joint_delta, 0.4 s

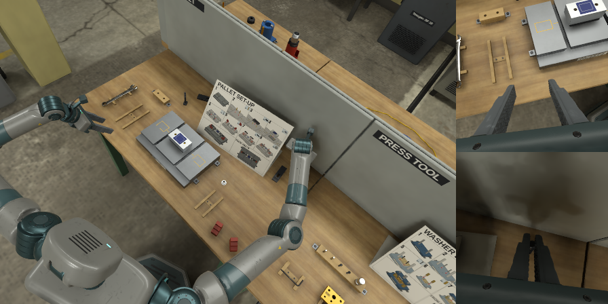R joints 73 32 -52 56 -133 78 28, 894 -413 97, 49 -11 -86, -22 -98 0, 8. L joints 52 80 -36 123 -95 76 16, 554 414 183, 48 -23 -85, -42 -91 0, 60. Torso joints 685. Base. Camera 86 -272 1239, 49 13 -86, 42 -90 10

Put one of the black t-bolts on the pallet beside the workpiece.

R456590528795524636626492 L500499500499499500500500 B500500500
